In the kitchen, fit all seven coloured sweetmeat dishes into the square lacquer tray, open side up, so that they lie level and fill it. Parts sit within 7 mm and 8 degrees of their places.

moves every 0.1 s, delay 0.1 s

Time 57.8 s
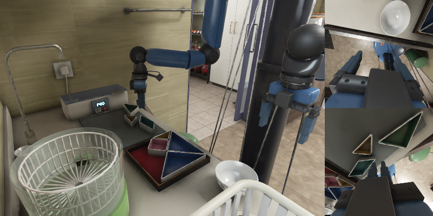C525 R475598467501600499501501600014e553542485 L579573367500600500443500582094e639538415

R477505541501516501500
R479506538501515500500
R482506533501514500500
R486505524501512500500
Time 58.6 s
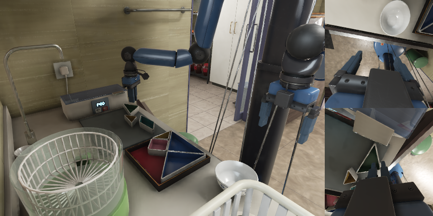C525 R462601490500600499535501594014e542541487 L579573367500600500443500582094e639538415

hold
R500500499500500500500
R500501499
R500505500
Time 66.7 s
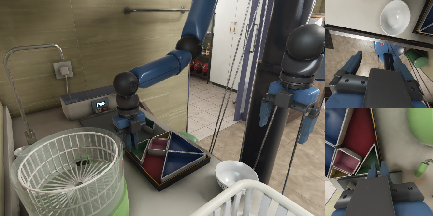C525 R473604395500600500419500442015e526531453 L579573367500600500443500582094e639538415

R494485527
R492492537500502500500
R490496545
R489498549501502499500
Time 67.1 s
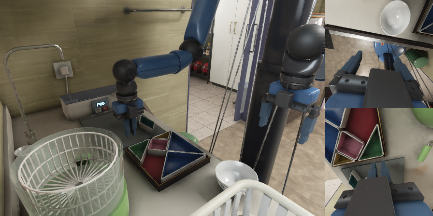C525 R470598409500600499417499444015e529535461 L579573367500600500443500582094e639538415

R489500551
R489501550500502500500
R489503550
R489504549501502500500
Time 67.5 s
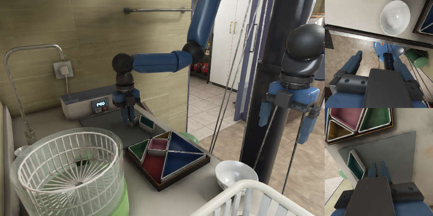C525 R465598431500600499415500447015e533538472 L579573367500600500443500582094e639538415

R490505545501502500500
R491506539
R494505528501501501500
R496504517
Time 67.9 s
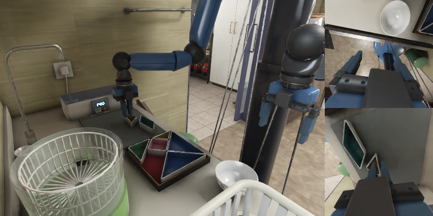C525 R461600450500600500414500448015e536540478 L579573367500600500443500582094e639538415

R498502508500501500500
hold
hold
hold
R500506500
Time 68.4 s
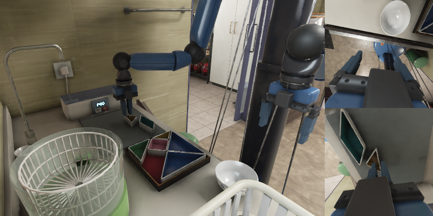C525 R461601453500600500414500450015e536540479 L579573367500600500443500582094e639538415

R500513501
R500515500
R500514500
R500511500
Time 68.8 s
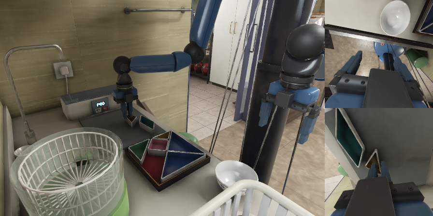C525 R461606453500600500414500450015e536540479 L579573367500600500443500582094e639538415

R500507500
R500503500
hold
hold
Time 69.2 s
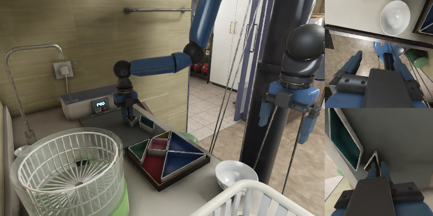C525 R461609453500600500414500450015e535540479 L579573367500600500443500582094e639538415

R500500500500500500486
hold
hold
hold
hold
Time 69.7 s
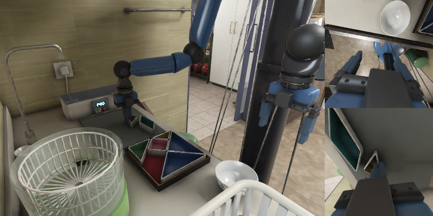C525 R461610453500600500414500450003e535540479 L579573367500600500443500582094e639538415

hold
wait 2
R500495500
R500488500
R501478500
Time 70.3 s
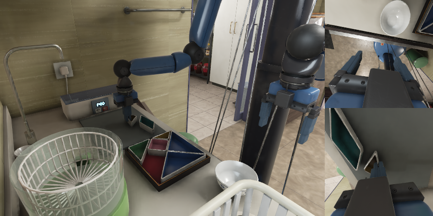C525 R461608453500600500414500450003e535540479 L579573367500600500443500582094e639538415

R501471499
R504477493
R508487485500499500500
R513494474500498500500
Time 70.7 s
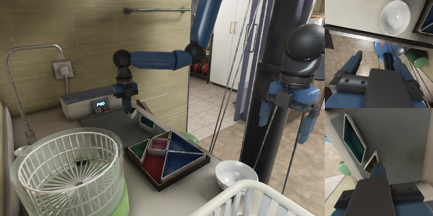C525 R462598451500600500414500449003e537540479 L579573367500600500443500582094e639538415

R517497465500498500500
R521498458500498500500
R523498454
R524499452500498499500
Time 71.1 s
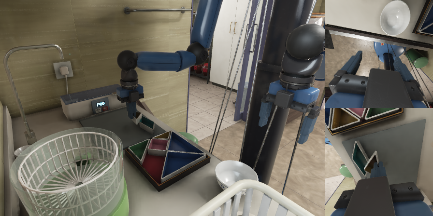C525 R470597435499600500415500447003e538540476 L579573367500600500443500582094e639538415

R524500452
R524501453499498500500
R523501453499498500500
R523503452
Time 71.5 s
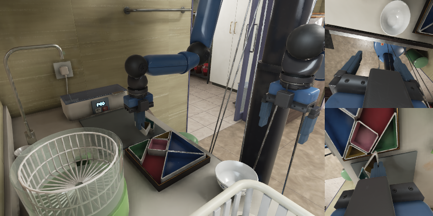C525 R480597413500600500417500444003e538539470 L579573367500600500443500582094e639538415

R523504453499498500500
R521506458
R518506464500498500500
R513505473
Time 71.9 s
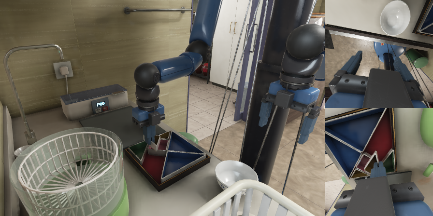C525 R490599394500600500418500442003e536536460 L579573367500600500443500582094e639538415

R509504483
R504502493
R501500499
hold
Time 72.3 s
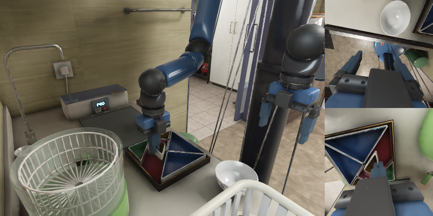C525 R493601387500600500419500442003e535534454 L579573367500600500443500582094e639538415

hold
R500505501
R500510501
R500513501
